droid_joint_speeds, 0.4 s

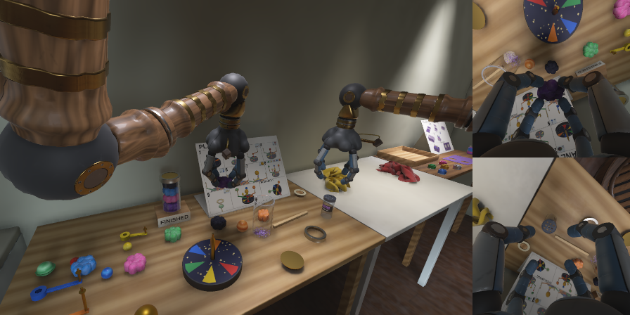R joints -96 -41 76 107 37 -91 -62, 556 -359 201, 8 -2 -100, 0 100 -2, 90, tips 0 -55 179, 55 0 179, 0 55 179, -55 0 178. L joints 45 27 -87 104 20 -99 -16, 581 64 214, 15 3 -99, -44 90 -4, 47, tips 0 32 178, 33 0 178, 0 -35 177, -34 0 177. Torso joints 591. Base. Camera -36 247 516, 89 -32 -33, -33 -94 4

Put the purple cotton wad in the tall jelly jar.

[0.00, 0.00, 0.00, 0.00, 0.00, 0.00, 0.00, 0.54, 0.000, 0.000, 0.000, 0.000, 0.000, 0.000, 0.000, 0.000, 0.000, 0.000, 0.000, 0.000, -0.76, -0.01, 0.23, -0.21, -0.06, 0.03, 0.46, 0.84, 0.000, 0.000, 0.000, 0.000, 0.000, 0.000, 0.000, 0.000, 0.000, 0.000, 0.000, 0.000, 0.000, 0.000, 0.000, 0.000]
